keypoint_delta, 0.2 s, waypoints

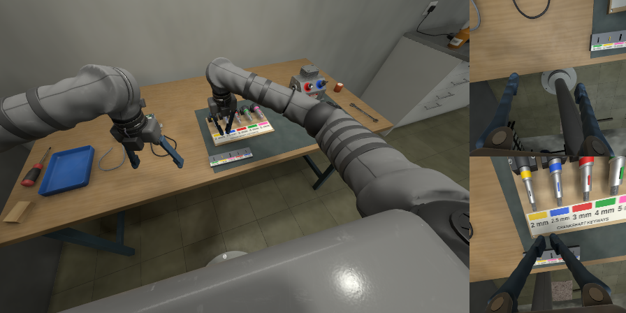R -44 517 521, 0 100 2, 95 -1 31, 10. L -239 435 298, 0 100 0, 100 0 1, 124. Camera 596, 0 80 60, 100 0 0

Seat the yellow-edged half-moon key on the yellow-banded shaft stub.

R505518435500500497500500496 L500500500500500501500500501
